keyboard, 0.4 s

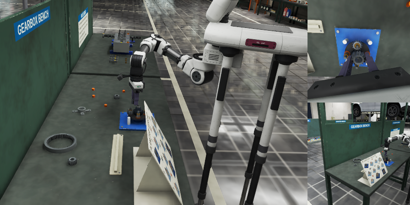R -54 662 1485, -1 100 0, -33 0 95, 37. Base. Camera 786, 3 41 91, 100 -7 0

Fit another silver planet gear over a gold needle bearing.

> d51 f19 e1 x6
